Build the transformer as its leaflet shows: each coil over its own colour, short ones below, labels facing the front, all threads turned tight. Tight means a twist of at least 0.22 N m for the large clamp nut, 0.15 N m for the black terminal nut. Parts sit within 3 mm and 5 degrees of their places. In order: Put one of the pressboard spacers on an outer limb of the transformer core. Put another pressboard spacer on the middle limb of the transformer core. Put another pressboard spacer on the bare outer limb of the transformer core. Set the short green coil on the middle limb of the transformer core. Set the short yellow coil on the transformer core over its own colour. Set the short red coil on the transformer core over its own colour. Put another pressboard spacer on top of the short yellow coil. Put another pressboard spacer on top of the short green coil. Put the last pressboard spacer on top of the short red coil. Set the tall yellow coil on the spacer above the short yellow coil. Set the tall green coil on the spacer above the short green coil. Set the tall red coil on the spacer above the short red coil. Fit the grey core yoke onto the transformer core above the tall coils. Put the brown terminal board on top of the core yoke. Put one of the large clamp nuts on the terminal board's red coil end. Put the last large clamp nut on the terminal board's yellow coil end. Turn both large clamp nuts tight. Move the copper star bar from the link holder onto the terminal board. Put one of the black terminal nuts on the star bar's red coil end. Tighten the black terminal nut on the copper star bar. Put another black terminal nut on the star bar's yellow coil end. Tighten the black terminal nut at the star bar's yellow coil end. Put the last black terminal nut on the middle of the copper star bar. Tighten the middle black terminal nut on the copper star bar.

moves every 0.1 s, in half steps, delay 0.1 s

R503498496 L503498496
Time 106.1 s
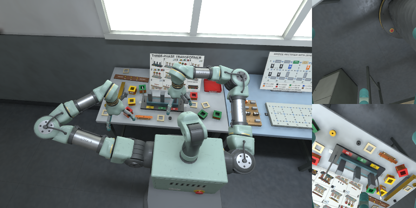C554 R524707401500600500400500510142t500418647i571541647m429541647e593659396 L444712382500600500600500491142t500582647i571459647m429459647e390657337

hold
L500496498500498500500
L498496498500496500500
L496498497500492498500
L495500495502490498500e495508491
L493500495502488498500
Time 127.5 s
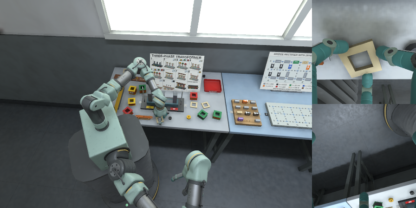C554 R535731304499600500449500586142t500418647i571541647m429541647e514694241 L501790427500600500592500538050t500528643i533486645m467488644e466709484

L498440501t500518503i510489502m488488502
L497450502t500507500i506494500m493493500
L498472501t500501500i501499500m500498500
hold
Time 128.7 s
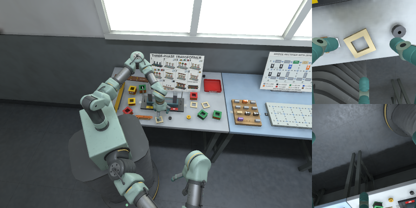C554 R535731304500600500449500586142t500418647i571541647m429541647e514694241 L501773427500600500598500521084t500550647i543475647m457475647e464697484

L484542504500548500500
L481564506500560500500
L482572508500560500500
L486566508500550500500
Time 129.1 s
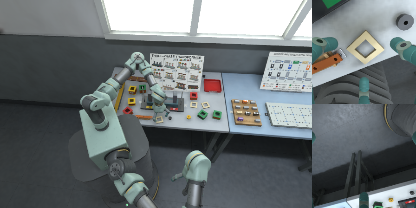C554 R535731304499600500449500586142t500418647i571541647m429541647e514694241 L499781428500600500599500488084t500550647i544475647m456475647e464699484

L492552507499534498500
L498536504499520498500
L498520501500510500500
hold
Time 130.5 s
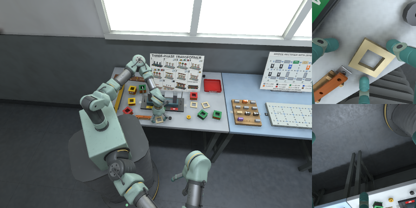C554 R535731304499600500449500586142t500418647i571541647m429541647e514694241 L498790429499600500594501466074t500542647i540476647m460477647e465704484

Lt500488500i490506500m510506500
Lt500501500i490506500m499500500
Lt500498499i500501500m502502500
Lt500496498i500500499m505504499
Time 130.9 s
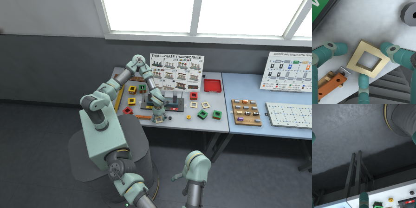C554 R535731304499600500449500586142t500418647i571541647m429541647e514694241 L498790429500600500594500466057t500536647i529483646m466479647e465704485

Li502499500
L497506502t500494499i500499500m506504499
Li499500500
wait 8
L495496503
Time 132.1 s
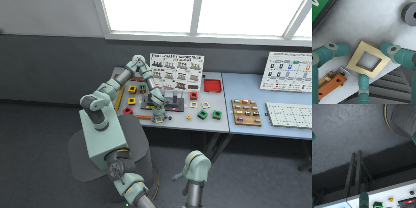C554 R535731304500600500449500586142t500418647i571541647m429541647e514694241 L498790429500600500594500466056t500536646i529483646m466479646e465704485

L495484503
L497462502
L498436501500502500500
L503406505500506500500e483430503
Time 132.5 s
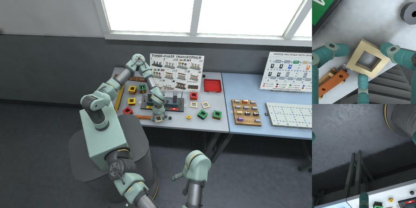C554 R535731304499600500449500586142t500418647i571541647m429541647e514694241 L498786429500600500594500466056t500535647i528483646m467479646e464703485

L507384512500510500500
L518368524500514500500m504506499
L528370537500518500500
L547390558500522500500
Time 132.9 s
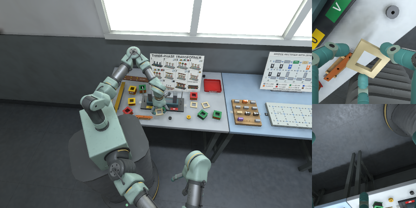C554 R535731304499600500449500586142t500418647i571541647m429541647e514694241 L501765432500600500591500460056t500535647i528483646m466479646e460689485

L565414578500524500500
L580442595500524500500
L589460599500524500500
L594478596500520500500
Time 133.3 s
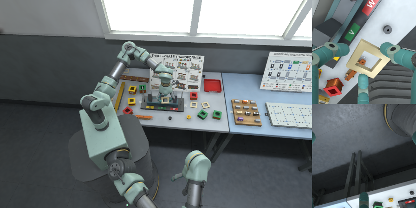C554 R535731304500600500449500586142t500418647i571541647m429541647e514694241 L514750446500600500584500446056t500535647i528483646m466479646e455679485

L593490585500518500500
L572510560502512499500
L544524537502508499500
L519522517
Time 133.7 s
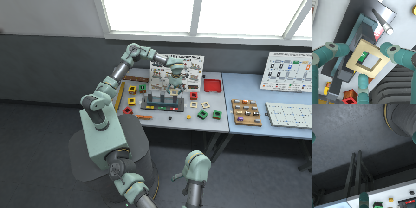C554 R535731304499600500449500586142t500418647i571541647m429541647e514694241 L529750461499600499579500438056t500535647i528483646m466479646e462680481

hold
L498500501
hold
hold
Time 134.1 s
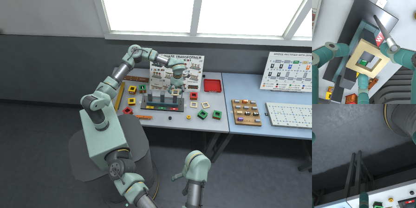C554 R535731304500600500449500586142t500418647i571541647m429541647e514694241 L531752462500600500578500437056t500535647i528483646m466479646e464682480

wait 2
L498502501502498499500
L498506501
L496510500503498501500
L496514500503498501500
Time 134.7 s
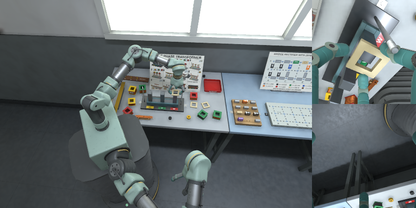C554 R535731304499600500449500586142t500418647i571541647m429541647e514694241 L531753462500600501579500438056t500535647i528483646m466479646e464682480

L496518500
L497524502
L497536502
L498550501
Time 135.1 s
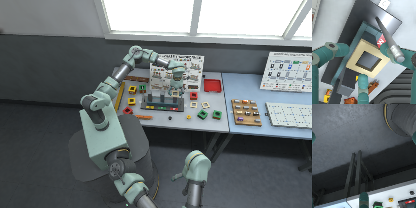C554 R535731304499600500449500586142t500418647i571541647m429541647e514694241 L531757462499600502579502439056t500535647i528483646m466479646e464684481

L497566499
L497572499
L497572499
L498564501
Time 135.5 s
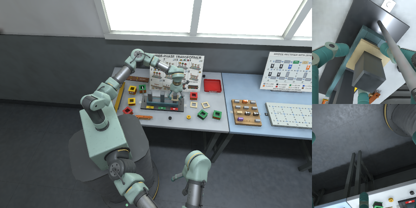C554 R535731304499600500449500586142t500418647i571541647m429541647e514694241 L531770462499600502579502439056t500535647i528483646m466479646e466690482

L498548501
L497532502t500497500m503505500
Lt500499500m501502500
L497504499t500501500i501500500m499500500
